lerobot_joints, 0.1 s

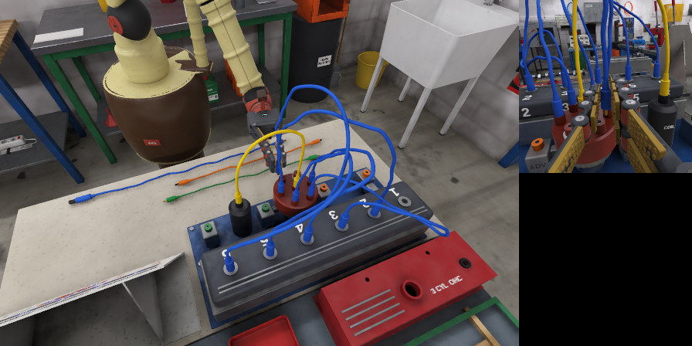R joints -65 3 82 71 -125 76 -19, 492 465 172, 98 21 0, 21 -98 -1, 13. Torso joints 253. Base. Camera 949 444 659, -65 -3 -76, -2 100 -2
{"j1.pos": -64.8, "j2.pos": 3.1, "j3.pos": 82.3, "j4.pos": 70.7, "j5.pos": -125.2, "j6.pos": 75.9, "j7.pos": -18.9, "grip.pos": 9, "t1.pos": 252.6, "forward.pos": 0.0, "left.pos": 0.0, "turn_left.pos": 0.0}

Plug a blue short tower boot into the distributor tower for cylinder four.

{"j1.pos": -64.9, "j2.pos": 3.3, "j3.pos": 82.2, "j4.pos": 70.4, "j5.pos": -125.1, "j6.pos": 75.9, "j7.pos": -18.9, "grip.pos": 0, "t1.pos": 252.6, "forward.pos": 0.2, "left.pos": 0.0, "turn_left.pos": 0.0}
